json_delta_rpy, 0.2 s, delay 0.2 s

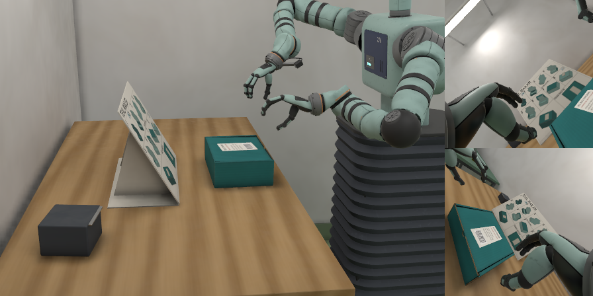R 434 -125 212, 16 8 -98, 89 42 18, 50, tips 13 8 105, 18 71 105, 4 70 105. L 441 145 201, 70 -5 -71, -71 5 -70, 50, tips 12 -8 104, 18 -70 106, 3 -71 105. Base. Camera 761 1660 600, -11 -95 -30, -99 11 0

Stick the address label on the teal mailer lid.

{"done": true}
